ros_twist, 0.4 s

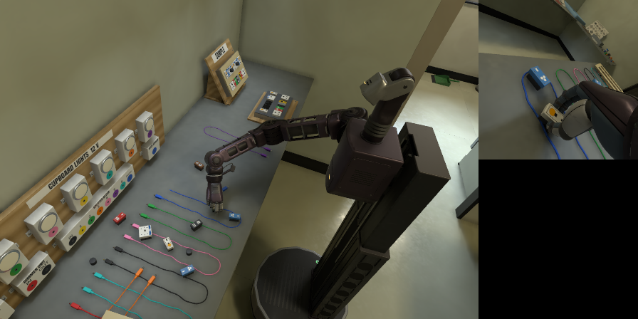R 493 64 27, 0 0 -100, -38 93 0, 18, tips 13 24 104, 20 55 105, 6 54 105, -8 33 52, -17 33 47. Base. Camera 324 784 1026, 10 -71 -70, -97 -24 10

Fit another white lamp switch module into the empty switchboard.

twist: {linear: {x: 0.001, y: 0.000, z: 0.147}, angular: {x: 0.00, y: 0.00, z: 0.00}}
gripper: {position: 0.003}
thumb: {thumb_x: 0.000, thumb_y: 0.000, thumb_z: 0.000}
index: {index_x: 0.000, index_y: 0.000, index_z: 0.000}
middle: {middle_x: 0.000, middle_y: 0.000, middle_z: 0.000}
ring: {ring_x: 0.000, ring_y: 0.000, ring_z: -0.005}
little: {little_x: -0.001, little_y: 0.003, little_z: -0.006}
cmd_vel: {linear: {x: 0.000, y: 0.000}, angular: {z: 0.000}}
